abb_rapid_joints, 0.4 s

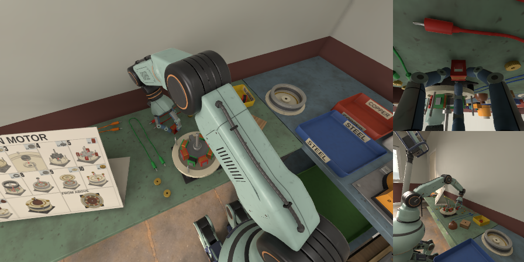R joints -13 45 66 -9 87 109, 479 83 37, -45 -23 -86, 1 -97 25, 32, tips 0 -25 147, 21 13 147, -20 11 147. Torso joints 163. Base. Head -25 55. Camera 46 179 623, 52 -24 -82, -42 -91 0
MoveAbsJ [-12.8,45.3,66.1,-9.2,87.4,109.0], vmax, fine, tool0;
g_MoveTo 32.5;
Set_thumb [0.0,-24.9,146.7];
Set_index [21.2,12.6,146.9];
Set_middle [-20.1,11.5,146.9];
Set_torso [163.5];
Set_base [0.0,0.0,0.0];
Set_head [-25.0,54.9];

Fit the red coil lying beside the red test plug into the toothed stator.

g_MoveTo 12.7;
Set_thumb [0.0,-19.2,146.0];
Set_index [13.2,5.8,145.4];
Set_middle [-16.2,9.4,146.6];
Set_base [-0.1,0.0,0.0];
Set_head [-25.2,54.9];
